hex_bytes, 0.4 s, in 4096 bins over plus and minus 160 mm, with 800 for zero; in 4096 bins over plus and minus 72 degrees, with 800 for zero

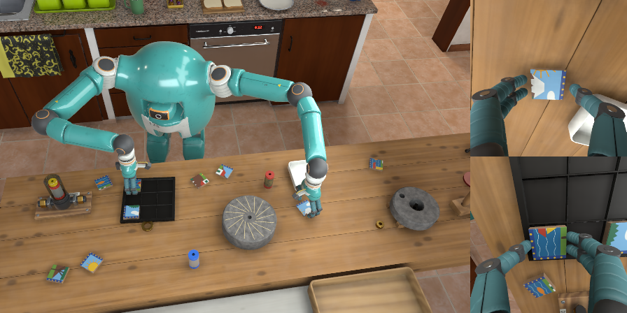R -342 1309 947, 0 100 0, 8 1 -100, 53, tips 0 -36 145, 12 35 147, -12 35 147. L 334 1314 870, 1 100 1, -49 0 87, 67, tips 0 42 145, 12 -41 147, -12 -42 147. Base. Camera 1338, 3 76 64, 100 -4 0

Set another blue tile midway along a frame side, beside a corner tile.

7167C669D80180C78E6998007747FF8008828018008828017FA7F785680080080096880079F80080085980080085C800800800800
